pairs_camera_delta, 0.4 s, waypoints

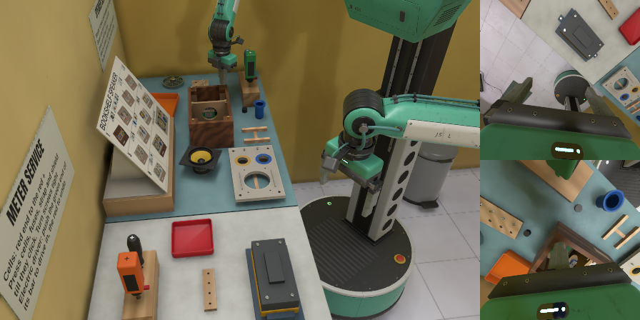R -68 -314 1621, 0 76 65, 78 40 -48, 0. L 226 73 877, 1 76 65, -60 -52 61, 110. Base. Camera 963, -1 -76 -65

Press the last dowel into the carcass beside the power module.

R: position x=+3 y=+14 z=+14 rotation rx=-0.3 ry=+0.0 rz=+0.2 | L: position x=+1 y=+1 z=-1 rotation rx=+0.0 ry=+0.0 rz=+0.0 | base forward=+0 left=+0 turn_left=+0.0
